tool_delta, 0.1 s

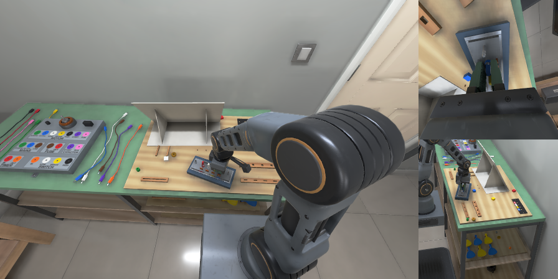R 49 583 326, 0 100 -1, -37 -1 -93, 13. Base. Head 2 50. Camera 661, 0 77 64, 100 0 0

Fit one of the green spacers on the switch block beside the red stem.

R498501480500500500500 B500500500
